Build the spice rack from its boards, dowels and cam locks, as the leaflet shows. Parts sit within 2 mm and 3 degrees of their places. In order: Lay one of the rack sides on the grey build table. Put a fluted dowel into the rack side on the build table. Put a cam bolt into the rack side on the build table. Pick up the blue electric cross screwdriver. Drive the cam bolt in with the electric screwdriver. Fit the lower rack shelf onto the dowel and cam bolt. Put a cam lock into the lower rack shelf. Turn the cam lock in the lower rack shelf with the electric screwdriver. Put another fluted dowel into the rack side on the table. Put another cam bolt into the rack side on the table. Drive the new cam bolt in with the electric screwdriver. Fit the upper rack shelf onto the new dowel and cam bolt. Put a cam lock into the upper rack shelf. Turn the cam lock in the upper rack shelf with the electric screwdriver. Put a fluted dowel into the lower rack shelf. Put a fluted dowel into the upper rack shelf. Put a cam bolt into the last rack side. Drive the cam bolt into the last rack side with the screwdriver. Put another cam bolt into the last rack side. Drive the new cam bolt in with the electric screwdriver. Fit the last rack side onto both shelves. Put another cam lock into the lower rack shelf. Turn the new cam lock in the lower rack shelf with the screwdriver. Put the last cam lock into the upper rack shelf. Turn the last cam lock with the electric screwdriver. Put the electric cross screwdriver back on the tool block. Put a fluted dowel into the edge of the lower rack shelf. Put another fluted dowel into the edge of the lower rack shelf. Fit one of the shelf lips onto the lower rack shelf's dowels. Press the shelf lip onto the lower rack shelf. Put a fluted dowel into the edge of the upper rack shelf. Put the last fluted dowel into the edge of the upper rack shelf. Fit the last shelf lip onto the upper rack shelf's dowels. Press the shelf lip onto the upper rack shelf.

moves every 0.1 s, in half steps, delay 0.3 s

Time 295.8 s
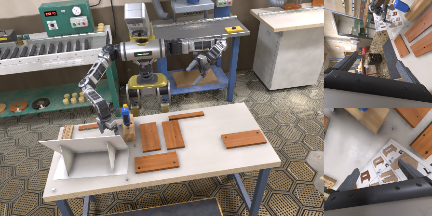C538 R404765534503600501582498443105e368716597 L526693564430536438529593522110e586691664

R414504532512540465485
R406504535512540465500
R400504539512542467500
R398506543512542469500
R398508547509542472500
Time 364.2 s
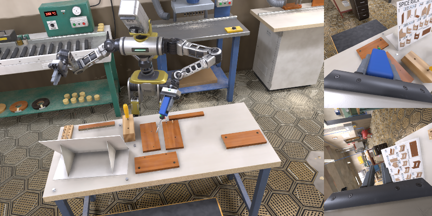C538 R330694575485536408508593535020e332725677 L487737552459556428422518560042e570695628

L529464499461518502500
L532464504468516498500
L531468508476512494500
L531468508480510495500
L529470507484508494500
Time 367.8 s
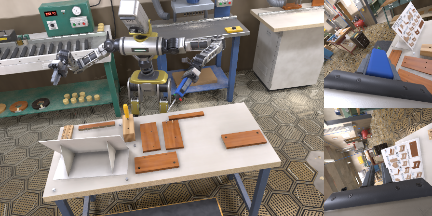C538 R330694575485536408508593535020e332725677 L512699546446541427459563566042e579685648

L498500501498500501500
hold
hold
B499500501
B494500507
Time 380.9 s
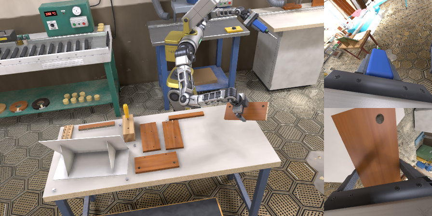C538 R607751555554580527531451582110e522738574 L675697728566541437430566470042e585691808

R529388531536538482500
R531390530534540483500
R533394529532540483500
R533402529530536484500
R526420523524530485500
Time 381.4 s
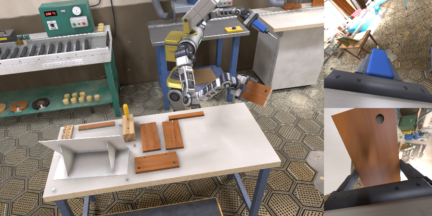C538 R614718564579556525544420541110e527740576 L675697728566541437430565470042e585692808

R519442518518524487500
R511468510510512493500
hold
hold
hold
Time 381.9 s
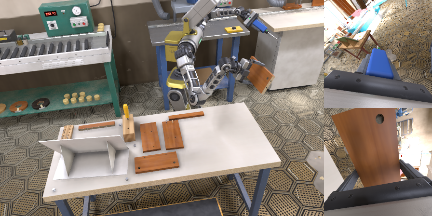C538 R621698570590542512541409510110e537737576 L675697728566541437430565470042e585692808

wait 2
B498500497
B494500489
B487500478
R495496498501502497500 L497496499 B481501467
R493496499 B475501456
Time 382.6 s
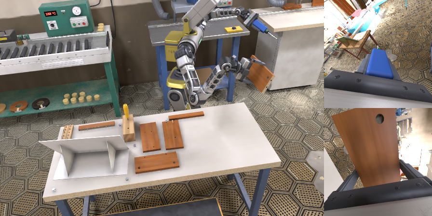C538 R621697570590541512541409508110e538737576 L675697728565541436430565471042e585692808

L497498499 B470501447
B465502439
R496498500 B462503433
B459503428
R498498501 L498498501 B458503425
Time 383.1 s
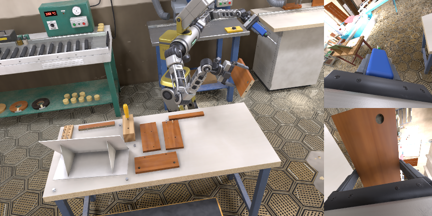C538 R593697562591541498541409502110e511737580 L668697711556541428427565481042e590691803

B457503424
B458503426
B459502428
B462502432
B465502438
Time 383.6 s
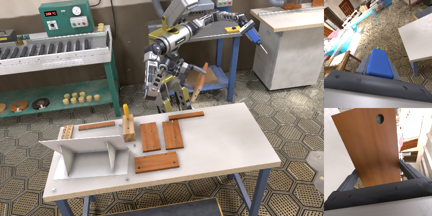C538 R534697559587541473539409490110e460737600 L647697681534541415424565502042e599691791

B470502446
B475501455
R503498499 B480501465
L502498501 B486500476
R503498499 L503498503 B493500488
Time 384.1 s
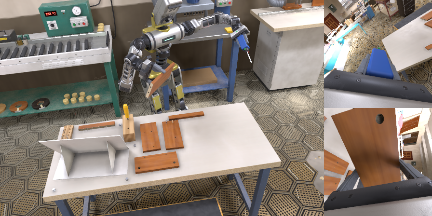C538 R482697571578540452536409481110e421737628 L623697660512541410427566521042e603691779

R504500500
L502500501
hold
hold
hold
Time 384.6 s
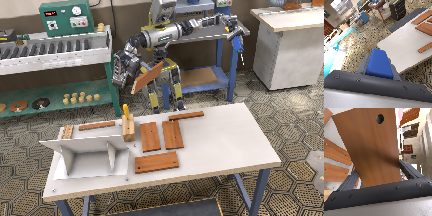C538 R467697577574541446534409478110e411737639 L614697655504541409429566526042e604691775

hold
hold
Re491496501
Re476490505
Re466486508
R499502497496502498500e469494513
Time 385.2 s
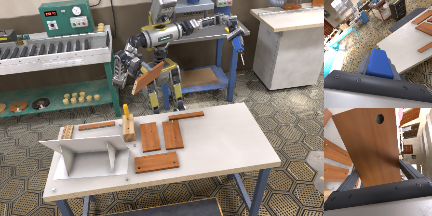C538 R468697577574541446534409478110e411737639 L614697655504541409429565526042e604692775

R500514489480508490500e490532535
R500524478466516482500
R499532476462520476500
R500534478464522472500
R502536484466524467500
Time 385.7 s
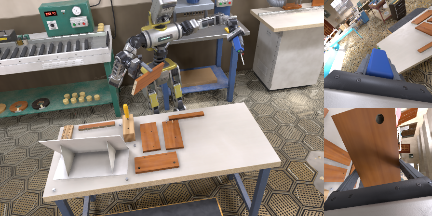C538 R468698576573535441531406483110e405738643 L614697655504541409429565526042e604692775

R503536486470522462500
R506538490476516458500
R508538492482510454500
R507536494492504456500e513514542
R509536495500498457500e519510527
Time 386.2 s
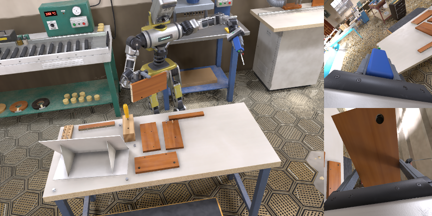C538 R469709570562492422502401512110e420760666 L614697655504541409429565526042e604692775

R510536496509492458500e537510522
R510536496515488459500e551510519
R513532499519484458500e544508514
R515532500525480461500
R516532502528480464500
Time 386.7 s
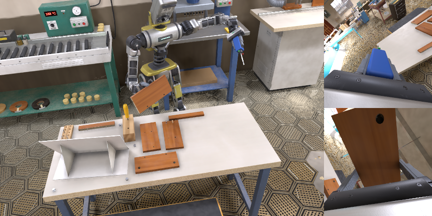C538 R471720568551465421462409516110e428765677 L614697655504541409429566526042e604692775

R517530505532480465500
R519528506533482466500
R520528508534484469500
R522528509536488471500
R523522512536492471500e382462460
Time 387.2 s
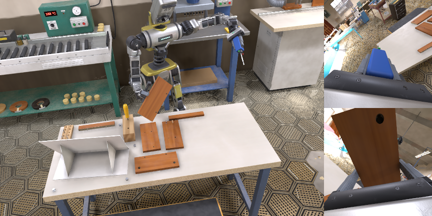C538 R475729568551466421431430485110e432766680 L614697655504541409429565526042e604692775

R524522516533494472500e381446447
R521530517533498479500e426458459
R518524518525506480500
R518522518522512483500
R518520518521516485500
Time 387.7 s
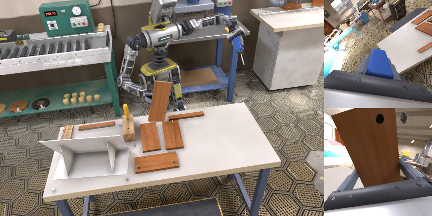C538 R482737571551479417417462458110e409758673 L614697655504541409429566526042e604691775

R522520520519518486500
R528526527518528483500
R531528534516538483500
R530528538512538486500
R525522534511534489500
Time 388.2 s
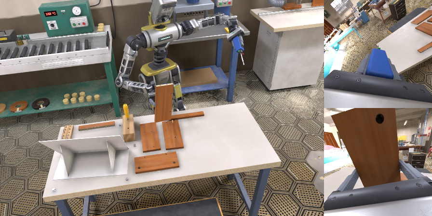C538 R487745577538492408408486463110e411759673 L614697655504541409429565526042e604692775

R514512519507520494500
hold
hold
hold
hold
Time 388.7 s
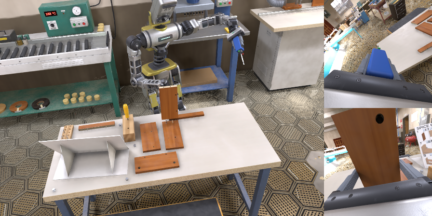C538 R494751585508500400400500492110e436767685 L615697655504541409429565526042e604692775

hold
hold
R499512502
R499522502
R500520500
R500514500
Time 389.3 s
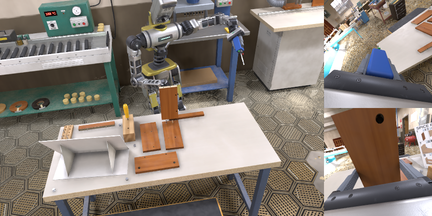C538 R494751585508500400400500492110e435767685 L614697655504541409429565526042e604692775

R500512500
R500512500
hold
hold
hold
